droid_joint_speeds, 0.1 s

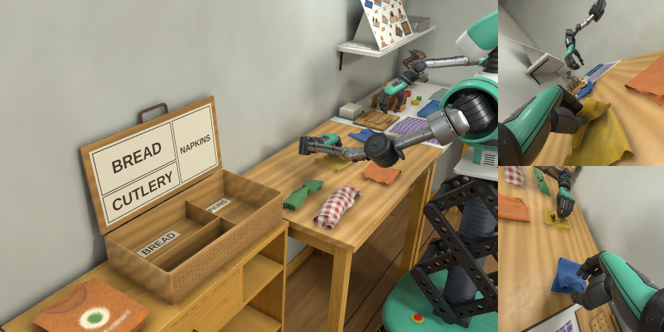R joints 90 84 -93 113 99 -46 -22, 460 -289 944, 2 1 -100, 70 71 2, 31, tips 15 24 124, 21 69 126, 4 70 125, -12 70 121, -27 72 109. L joints 56 17 -45 40 118 -83 -100, 541 48 843, -9 -58 -81, 12 80 -59, 0, tips 15 -43 124, 19 -57 126, 3 -50 125, -13 -47 122, -28 -50 109. Torso joints 271. Base. Camera -218 1688 1712, 53 -71 -46, -80 -59 0

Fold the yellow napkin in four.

[0.00, 0.00, 0.00, 0.00, 0.00, 0.00, 0.00, 0.68, 0.000, 0.000, 0.000, 0.000, 0.000, 0.000, 0.000, 0.000, 0.000, 0.000, 0.000, 0.000, 0.000, 0.000, 0.000, 0.04, -0.03, 0.00, -0.09, -0.01, -0.03, -0.03, 0.85, -0.009, 0.169, 0.030, 0.003, -0.111, 0.009, 0.000, -0.103, 0.009, 0.000, -0.097, 0.012, 0.017, -0.067, -0.007, 0.000, 0.000, 0.000, 0.00]
